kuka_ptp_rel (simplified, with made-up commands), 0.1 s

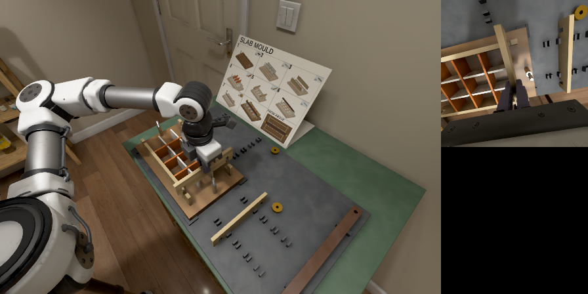R joints -78 100 76 130 73 93 -54, 585 70 124, 0 0 -100, 1 -100 0, 9. Torso joints 602. Base. Camera 412 -240 596, 40 53 -74, 77 -64 -4

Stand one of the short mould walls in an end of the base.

PTP_REL {A1 0.01, A2 -0.10, A3 0.21, A4 0.15, A5 0.20, A6 -0.13, A7 -0.11}
GRIP(0.0)
